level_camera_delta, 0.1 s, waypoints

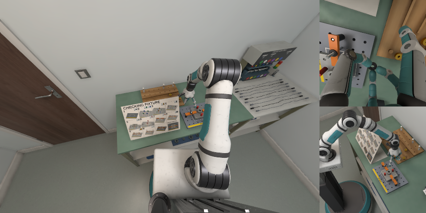R 240 759 614, -1 100 0, 43 0 90, 17, tips 0 -17 132, 93 -30 143, 10 13 132, -10 14 132, -93 -31 143. Base. Camera 861, 0 81 59, 100 0 0

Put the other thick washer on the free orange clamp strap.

R569488475500523499485t500501499i500500500m499499499r502498498l500500500 B500500500
